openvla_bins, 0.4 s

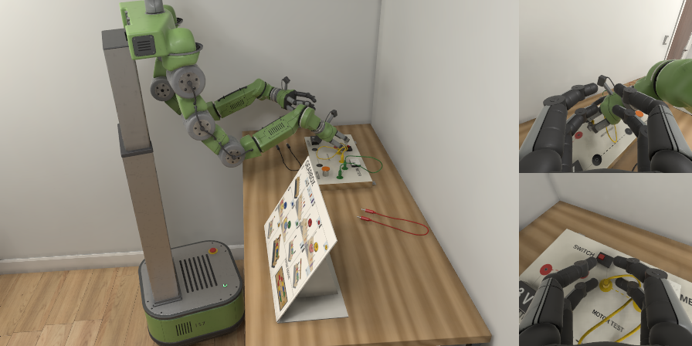R 334 -129 1929, 67 34 66, 52 41 -75, 22, tips 18 -19 147, 18 19 147, -18 23 146, -18 -20 146. L 205 -269 1882, 80 35 -48, -60 44 -67, 22, tips 19 19 146, 18 -19 146, -18 -19 147, -18 19 147. Base. Camera 980, -5 -86 -51

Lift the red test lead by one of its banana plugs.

107 115 105 128 128 128 45 128 128 128 128 128 128 128 125 128 128 128 128 128 128 128 128 128 128 45 128 128 128 128 128 128 128 128 128 128 128 128 128 128 128
